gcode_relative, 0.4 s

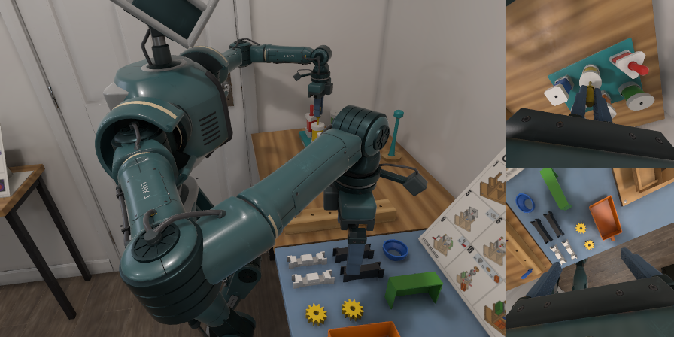R 412 -298 245, 0 0 -100, 0 -100 0, 110. L 409 455 165, -2 -1 -100, 42 91 -2, 13. Base. Camera 324 -721 660, -13 84 -53, 99 11 -7

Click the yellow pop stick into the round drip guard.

T2 G91 G1 X-0.1 Y0.0 Z-32.4 A0.0 B0.0 C0.0 S0.2
